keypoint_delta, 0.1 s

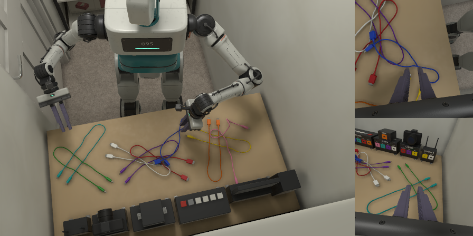R -413 1307 467, 33 50 -80, -92 0 -39, 18. L 102 1356 500, -24 97 -4, -17 0 99, 21. Base. Camera 2255, 5 93 37, 100 -5 0

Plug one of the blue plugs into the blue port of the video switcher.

R500500500 L485500486491500479521499480
